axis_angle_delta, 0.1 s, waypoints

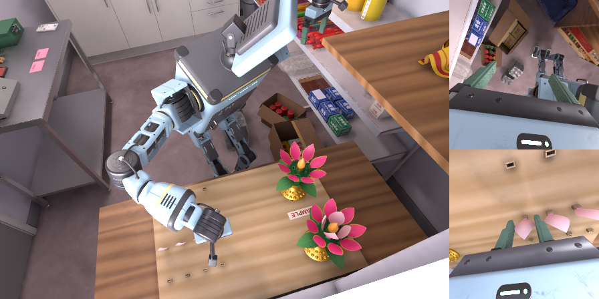R 490 -433 59, -16 8 -98, -43 -90 0, 41. L 213 362 341, 0 0 -100, 0 -100 0, 110. Base. Camera 737 -523 890, -49 34 -81, 65 76 -7

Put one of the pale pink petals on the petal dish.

right position: 0.0 0.0 0.0; rotation: -0.19 0.97 -0.12 0.3; gripper: 3.0
left position: 0.0 0.0 0.0
base: 0.0 0.1 0.0
